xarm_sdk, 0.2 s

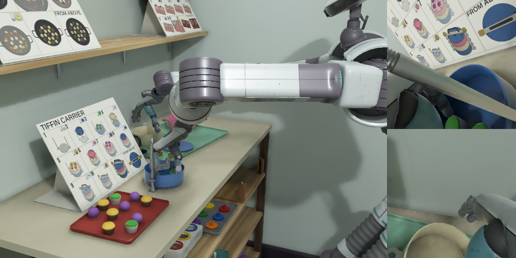R 937 -340 71, 1 0 -100, 78 -62 0, 119, tips 21 -37 138, 30 152 138, 6 152 139. L 696 103 41, -20 28 -94, -82 -57 0, 25, tips 21 -27 153, 22 -89 155, 9 -55 93. Base. Camera 280 1416 635, 23 -93 -29, -97 -24 1
right.set_servo_cartesian([937.2, -340.3, 71.3, 179.8, -0.2, 51.5])
right.set_gripper_position(850)
right.move_thumb(21.3, -37.2, 138.0)
right.move_index(29.9, 151.5, 138.1)
right.move_middle(5.6, 152.4, 139.2)
left.set_servo_cartesian([696.1, 102.7, 41.0, 179.8, 19.8, -55.1])
left.set_gripper_position(175)
left.move_thumb(21.1, -27.0, 152.9)
left.move_index(22.0, -89.2, 154.7)
left.move_middle(9.0, -54.6, 92.6)
base.move(0.0, 0.0, 0.0)

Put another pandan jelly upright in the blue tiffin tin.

right.set_servo_cartesian([937.1, -340.4, 71.4, 179.8, -0.2, 51.5])
right.move_thumb(21.4, -37.3, 137.9)
right.move_index(29.8, 151.9, 138.2)
right.move_middle(5.7, 152.4, 139.1)
left.set_servo_cartesian([696.3, 102.7, 75.8, 179.8, 19.7, -55.1])
left.set_gripper_position(195)
left.move_thumb(21.1, -25.0, 152.9)
left.move_index(22.0, -91.2, 154.7)
left.move_middle(8.9, -54.7, 92.8)
base.move(0.0, -0.2, 0.0)
